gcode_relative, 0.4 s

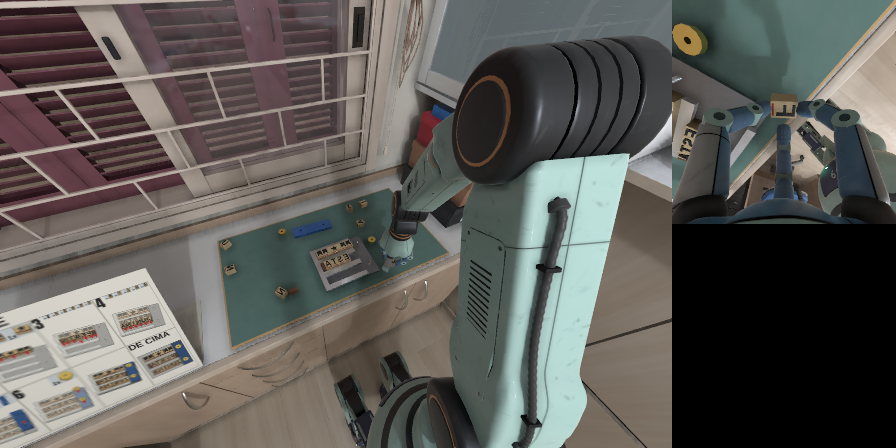R 329 -133 62, 0 0 -100, -100 -9 0, 29, tips 0 -25 146, 20 13 146, -16 9 145. Base. Camera 49 179 685, 60 -26 -75, -40 -92 0

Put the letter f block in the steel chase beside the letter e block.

G91 G1 X20.8 Y18.2 Z21.8 A-1.6 B-0.2 C41.4 S14.0
